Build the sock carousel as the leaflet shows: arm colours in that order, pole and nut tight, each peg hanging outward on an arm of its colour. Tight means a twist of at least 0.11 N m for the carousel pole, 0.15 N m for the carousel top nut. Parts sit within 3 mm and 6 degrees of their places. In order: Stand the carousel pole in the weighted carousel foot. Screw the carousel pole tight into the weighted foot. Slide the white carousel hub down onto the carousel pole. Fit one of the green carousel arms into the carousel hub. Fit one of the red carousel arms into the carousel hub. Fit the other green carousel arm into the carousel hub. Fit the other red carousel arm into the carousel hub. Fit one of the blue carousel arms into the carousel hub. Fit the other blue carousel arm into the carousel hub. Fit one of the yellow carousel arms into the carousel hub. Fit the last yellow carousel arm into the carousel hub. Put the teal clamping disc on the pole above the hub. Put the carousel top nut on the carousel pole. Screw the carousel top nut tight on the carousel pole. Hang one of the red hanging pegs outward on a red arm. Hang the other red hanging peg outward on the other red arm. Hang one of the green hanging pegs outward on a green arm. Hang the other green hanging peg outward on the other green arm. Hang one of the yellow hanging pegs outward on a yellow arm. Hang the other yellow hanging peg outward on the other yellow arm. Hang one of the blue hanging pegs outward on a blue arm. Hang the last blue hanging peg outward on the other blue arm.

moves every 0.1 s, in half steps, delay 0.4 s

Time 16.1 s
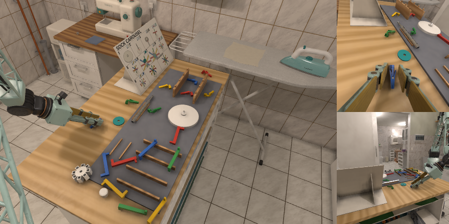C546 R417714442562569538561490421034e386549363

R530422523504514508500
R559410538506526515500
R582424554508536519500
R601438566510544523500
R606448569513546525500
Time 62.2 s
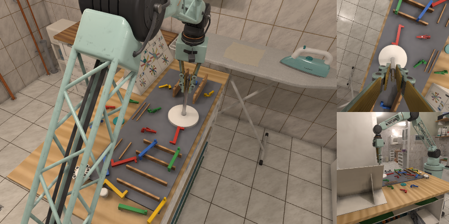C546 R526670456500600501402500521017e482540356

hold
hold
R500500500500500500500
R500500500500484500500
R500500500500452500500
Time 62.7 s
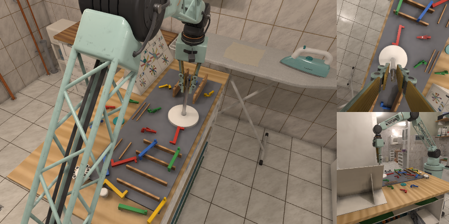C546 R526670456500600500402500520029e482540356

R500500500500428500500
R500500500500422500500
R500500500500420500500
R500500500500420500500
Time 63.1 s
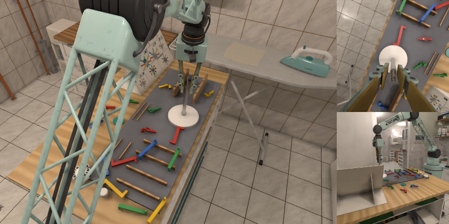C546 R526670456500600500401500510029e482540356

R500500500500420500500
R500500500500420500500
R500500500500420500500
R500500500500420500500
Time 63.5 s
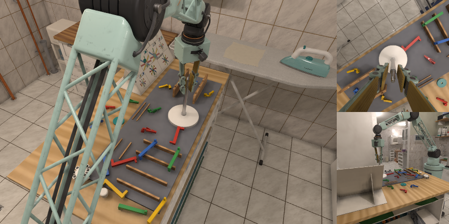C546 R526670456500600500412500452029e482540356

R500500500500422500500
R500500500500422500500
R500500500500420500500
R500500500500420500500
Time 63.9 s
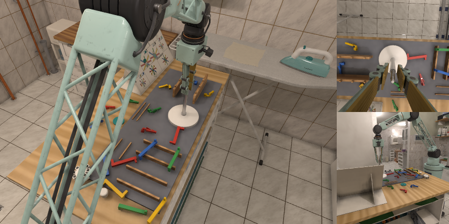C546 R526670456500600500457500410029e482540356

R500500500500422500500
R500500500500422500500
R500500500500420500500
R500500500500420500500
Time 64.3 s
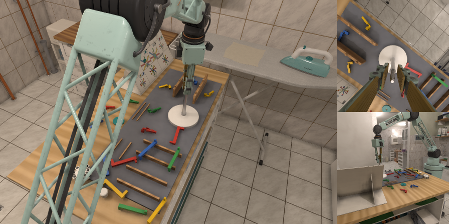C546 R526670456500600500516500401029e482540356

R500500500500420500500
R500500500500420500500
R500500500500420500500
R500500500500422500500
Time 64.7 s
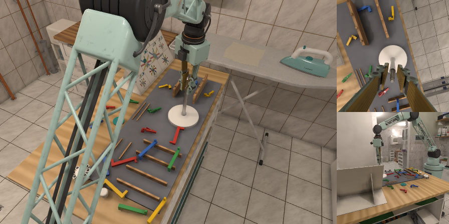C546 R526670456500600500570501428029e482540356

R500500500501422498500
R500500500501420498500
R500500500500420500500
R502500501500422500500
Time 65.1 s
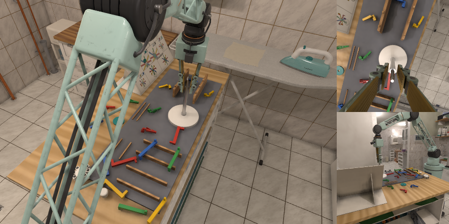C546 R526670456499600500597501475029e482541356

R500500500500420500500
R498500499500420500500
R500500500500420500500
R500500500500420500500
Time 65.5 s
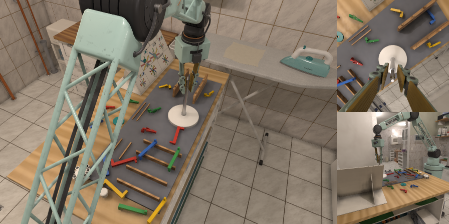C546 R526670456500600500591500542029e482540356

R500500500500420500500
R500502500500422500500
R500500500500422500500
R500500500500420500500
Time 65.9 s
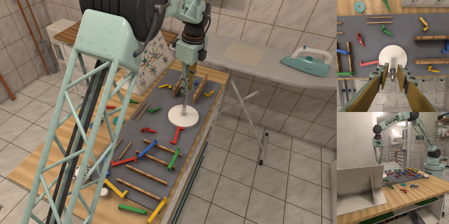C546 R526670456500600500550500587029e482541356

R500500500500420500500
R500500500500420500500
R500500500502420501500
R500500500502422501500
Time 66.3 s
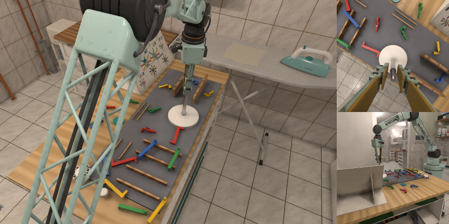C546 R526670456500600500491500600029e482541356

R501500498500442500500
R500500500501474498500
hold
hold
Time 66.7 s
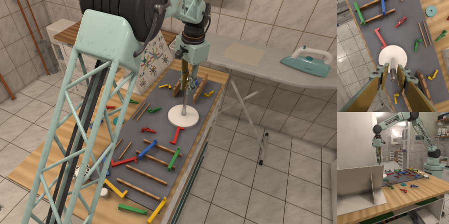C546 R526670456499600500435500576029e482541356

R500500500500502500484
hold
hold
hold
